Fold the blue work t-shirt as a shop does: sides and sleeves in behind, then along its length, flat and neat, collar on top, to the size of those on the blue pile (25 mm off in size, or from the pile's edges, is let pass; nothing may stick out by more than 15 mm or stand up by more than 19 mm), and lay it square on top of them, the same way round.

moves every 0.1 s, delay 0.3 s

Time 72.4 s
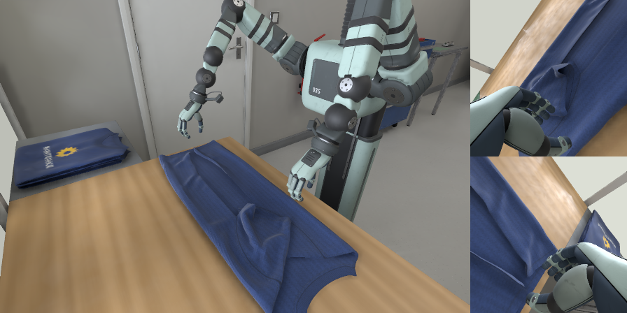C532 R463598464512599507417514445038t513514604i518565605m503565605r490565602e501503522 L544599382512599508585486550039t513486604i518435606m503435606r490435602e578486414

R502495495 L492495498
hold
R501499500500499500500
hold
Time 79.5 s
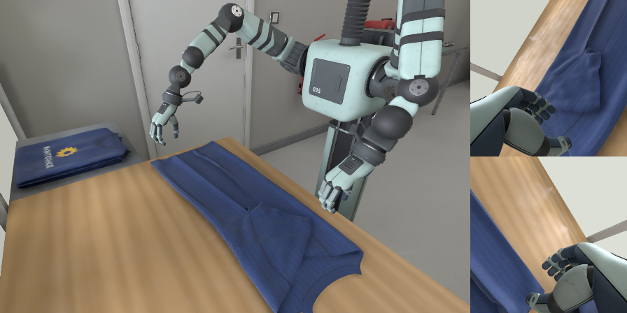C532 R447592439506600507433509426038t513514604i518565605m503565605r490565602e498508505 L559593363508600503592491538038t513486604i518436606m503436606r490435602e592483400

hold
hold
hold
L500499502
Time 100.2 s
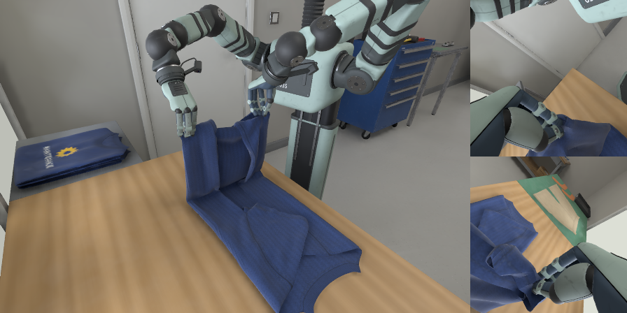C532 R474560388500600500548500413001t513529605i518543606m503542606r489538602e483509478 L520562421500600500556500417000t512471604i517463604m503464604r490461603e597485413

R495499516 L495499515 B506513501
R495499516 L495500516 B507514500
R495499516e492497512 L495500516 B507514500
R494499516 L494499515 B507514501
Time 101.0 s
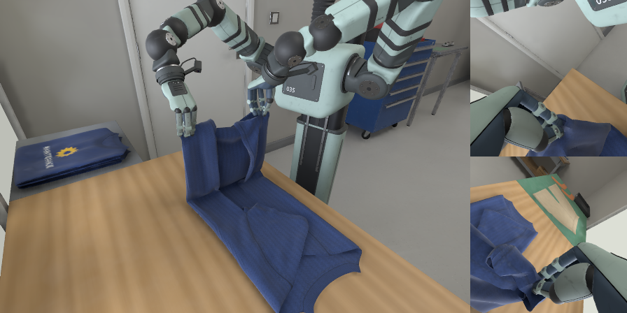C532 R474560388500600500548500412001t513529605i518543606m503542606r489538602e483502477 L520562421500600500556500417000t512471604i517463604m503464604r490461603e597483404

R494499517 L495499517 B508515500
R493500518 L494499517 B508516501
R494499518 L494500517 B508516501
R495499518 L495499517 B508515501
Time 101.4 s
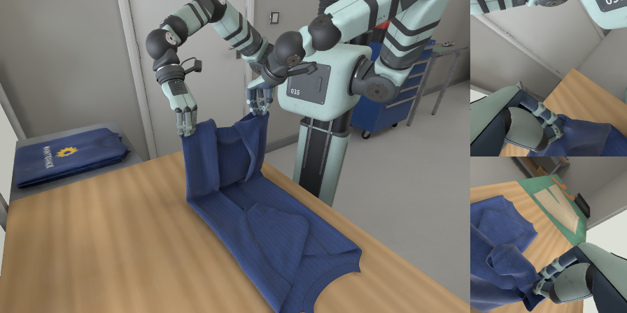C532 R474560388500600500548500412001t513529605i518543606m503542606r489538602e484499476 L520562421500600500556500417000t512471604i517463604m503464604r490461603e597483400

R495499517 L494499517500501501500 B507515501
R494499518 L494499518 B507516500
R494499518500501500500 L494499517 B508516500
R494499517 L495499516 B508515501
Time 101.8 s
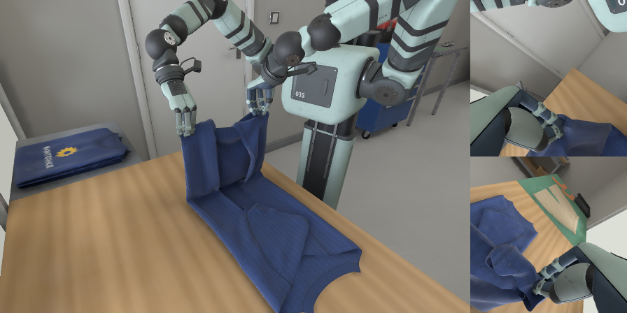C532 R474560388500600500548500412001t513529605i518543606m503542606r489538602e485496475 L520562421500600500556500417000t512471604i517463604m503464604r490461603e596482395

R494499516 L494500516 B508515501
R494499517 L494500517 B508515500
R495499517 L494499517 B508515500
R495499517 L495499516 B507515501
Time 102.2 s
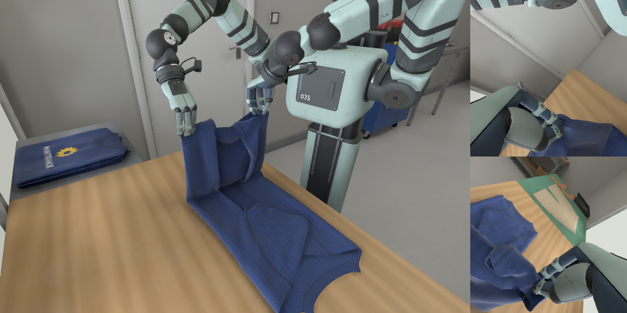C532 R474560388500600500548500412001t513529605i518543606m503542606r489538602e487494474 L520561421500600500556500417000t512471604i517463604m503464604r490461603e596482391

R495499516 L495499516 B507515501
R496499516 L496499515 B507515501
R495499515 L495499515 B507514501
R495499515 L495500515 B507513500
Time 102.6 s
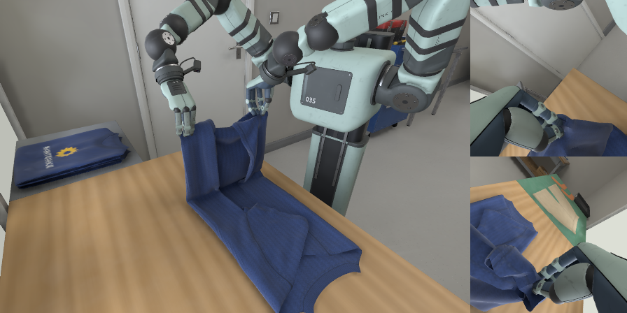C532 R473560388500600500548500412001t513529605i518543606m503542606r489538602e489493473 L519562421500600500556500417000t512471604i517463604m503464604r490461603e595481387

R495499515 L495500515 B507513500
R495499515 L496499514 B506513501
R497499514 L497499513 B506513501
R497499513 L497499513 B506512500
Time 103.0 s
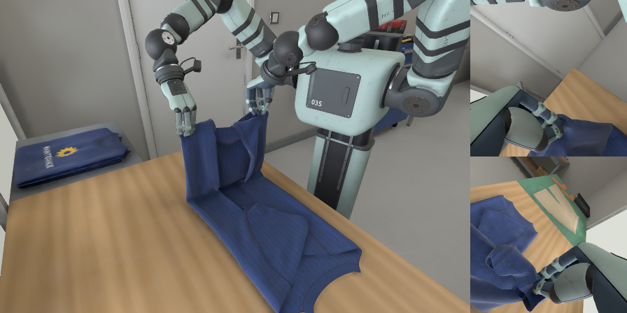C532 R474560388500600500548500412001t513529605i518543606m503542606r489538602e491492471 L520562421500600500556500417000t512471604i517463604m503464604r490461602e594482384

R497499512 L496499513 B506512500
R496500512500501500500 L496499512500501500500 B505511501
R497499512 L497500511 B505511501
R497499511 L497500511 B505510500
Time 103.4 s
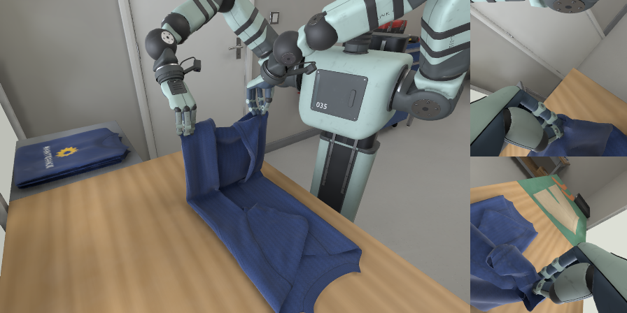C532 R474560389500600500548500412001t513529605i518543606m503542606r489538602e493492470 L520562422500600500556500417000t512471604i517463604m503464604r490461603e593482381

R498498510 L498499510 B505509500
R498499510 L498499509e494502501 B505509500
R498500510e497502507 L498499509e494502501 B504508501
R498499508 L498500508e495502503 B504508500
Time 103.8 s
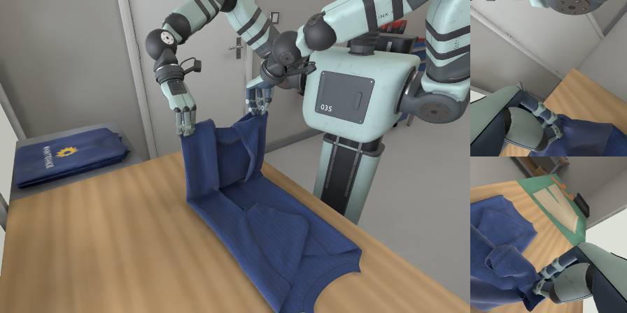C532 R474560389500600500548500412001t513529605i518543606m503542606r489538602e495491468 L520562422500600500555500417000t512471604i517463604m503464604r490461603e593482379

R499498507 L498499508e495502504 B504507500
R499499507 L499499507e496502503 B503507500
R499499506 L500499506e496501503 B502506501
R499499506 L500499505e496501502 B502505500
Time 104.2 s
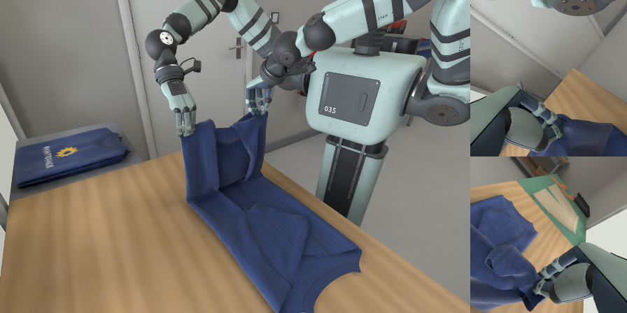C532 R474561389500600500548500412001t513529605i518543606m503542606r489538602e496491468 L520562421500600500556500417000t512471604i517463604m503464604r490461603e592483376

R500499505 L500499505e496501502 B503504500
R500499504 L499500504e497502502 B502503500
R500499503 L499500503e497502501 B501503500
R501499503 L501499502 B501502500
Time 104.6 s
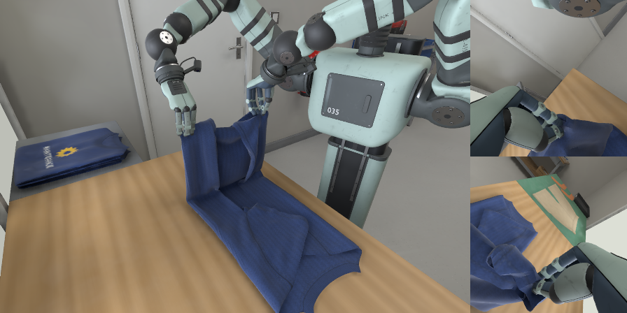C532 R474560389500600500548500412001t513529605i518543606m503542606r489538602e498491467 L520561421500600500555500417000t512471604i517463604m503464604r490461603e592483375

R502499502 L502499502 B501502500
R501499501 L502499501
hold
hold
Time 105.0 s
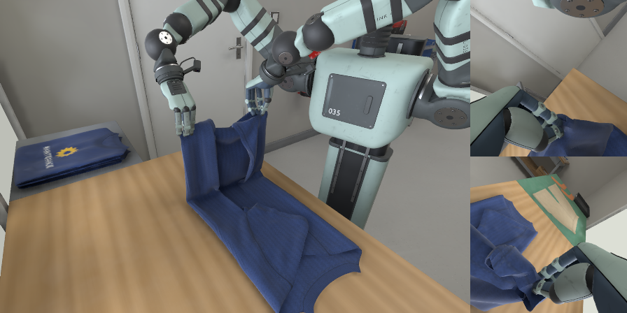C532 R474560389500600500548500412001t513529605i518543606m503542606r489538602e498491467 L520562422500600500555500417000t512471604i517463604m503464604r490461603e592483374

hold
hold
hold
hold
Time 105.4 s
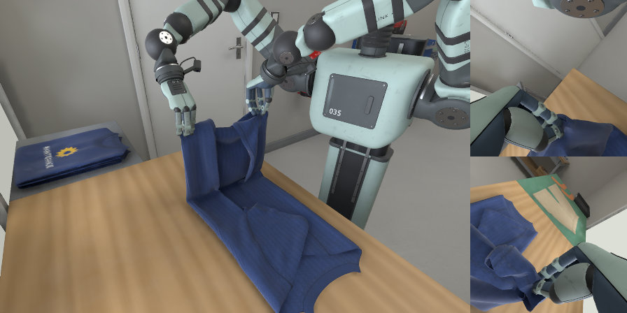C532 R473560389500600500548500412001t513529605i518543606m503542606r489538602e498491466 L520562422500600500555500417000t512471604i517463604m503464604r490461603e592483374

hold
R513499483500499500500 L513499485500506500500
R525499467500497500500 L524499470500513500500
R528502461501496500500 L528501463500515500500
R526505465500496500500 L527505465500514500500
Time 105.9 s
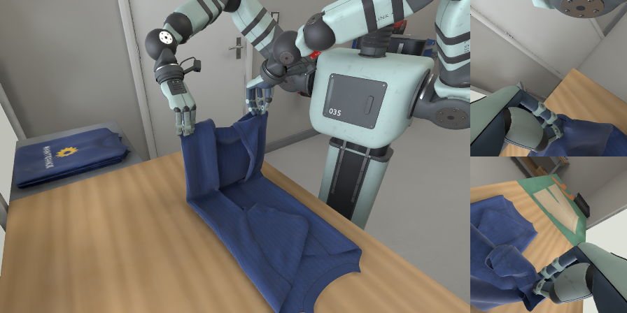C532 R474560388500600500548500412001t513529605i518543606m503542606r489538602e498491466 L520562421500600500554500416000t512471604i517463604m503464604r490461603e592483374

R523508471499496500500 L524509470500514500500
R521510474499496500500 L522512473500513500500
R521513474500496500500 L522514473500513500500
R521515474500497500500 L522515473499512500500
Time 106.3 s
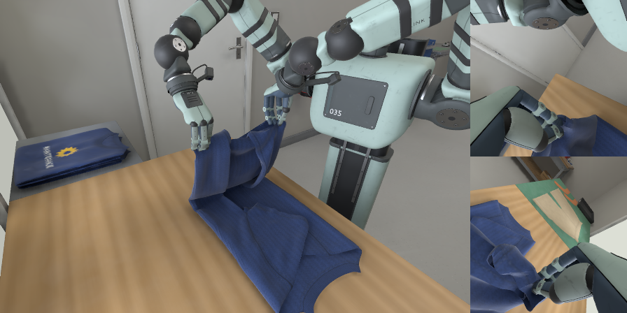C532 R485562372500600500553500415001t513529605i518543606m503542606r489538602e498491455 L531563405500600500536500407000t511471604i517463604m503463604r490461603e599483365

R520517475500497501500 L521517473499507500500
R518516478500497501500 L518516476
R512509486499498500500 L512510487500501499500
L505503497
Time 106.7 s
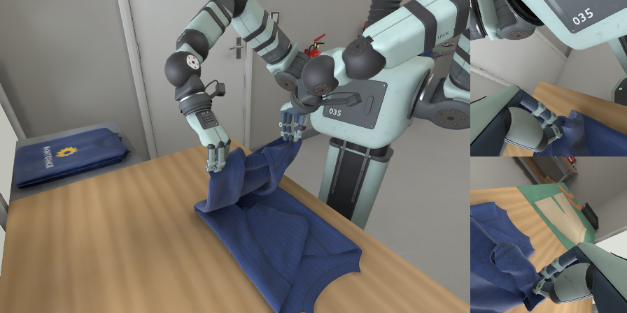C532 R493568361500600500558500418001t513529605i518543606m503542606r489538602e499494444 L540569394499600500518500402000t511471603i517463604m503463604r490461603e602484359

hold
hold
hold
R501500500
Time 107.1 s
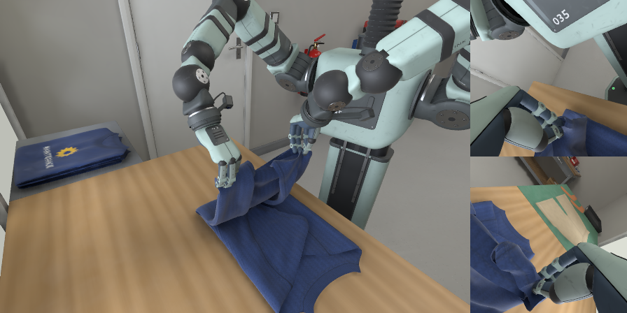C532 R497572355500600500560500420001t513529605i518543606m503542606r489538602e499496438 L544573388500600500517500401000t511471603i517463604m503463604r490461602e604485357

R501500499 L501500499
R501500498 L502499499
hold
hold
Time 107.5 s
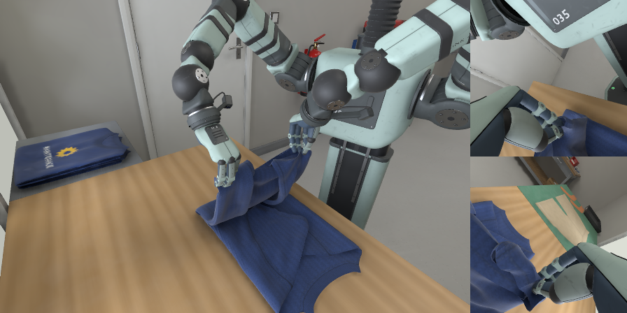C532 R497572356500600500560500420001t513529605i518543606m503542606r489538602e499496438 L544573389500600500517500401000t511471603i517463604m503463604r490461603e604485357

hold
L501500500
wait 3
L501499501
hold
hold
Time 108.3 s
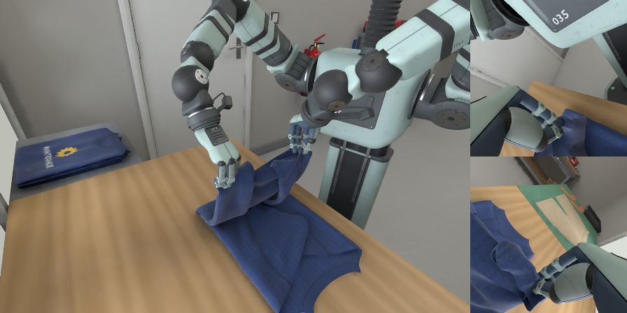C532 R497572355500600500560500420001t513529605i518543606m503542606r489538602e499497437 L544573388500600500517500401000t511471603i517463604m503463604r490461603e604485357

hold
R508508491500498500500 L508508491
R514516483500497500500 L515517482
R517521479500497500500 L517521478
R516521480500498500500 L516521479
R514521483500498500500 L515521482
R513520486 L514520485
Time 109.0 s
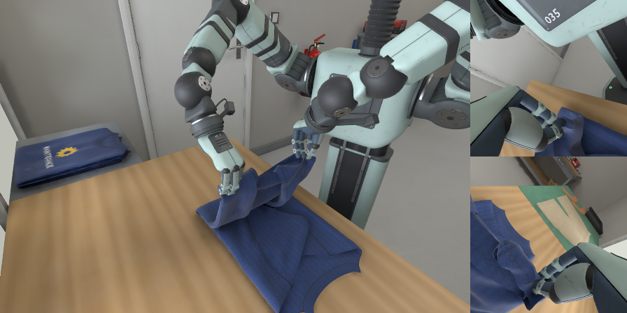C532 R500576352500600500561500421001t513529605i518543606m503542606r489538602e499499433 L547577385500600500517500401000t511471603i517463604m503463604r490461603e605485355

R512519487 L512520486
R511519487 L511519486
R510518488 L511519487
R509518489 L510518488
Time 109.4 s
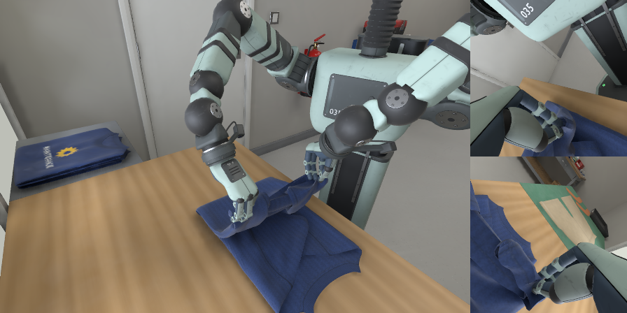C532 R506585343500600500564500423001t513529605i518543606m503542606r489538602e500505424 L553586376500600500517500401000t511471603i517463604m503463604r490461602e604488351

R509517490 L509517490
R508516492 L508516491
R507515493 L507515492
R506514494 L506515493
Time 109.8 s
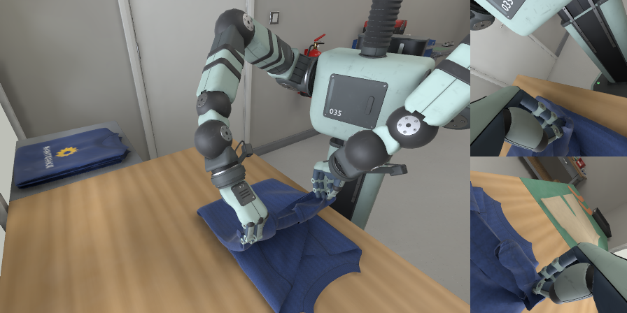C532 R510594338500600500564500423001t513529605i518543606m503542606r489538602e502511417 L557595370500600500517500401000t511471603i517463604m503463604r490461603e603492348

R505513495 L505514494
R504512495 L505512495
R504511496500499501500 L504511496
R504511497 L504511497
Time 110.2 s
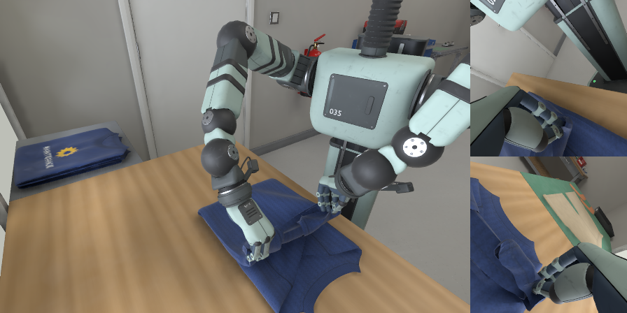C532 R513601334500600500564500423001t513529605i518543606m503542606r489538602e503516412 L560602366500600500517500401000t511471603i517463604m503463604r490461603e601496344

R503509498 L504510497
R503509498 L503509498
R502508499 L502508499
R502507499 L502507499
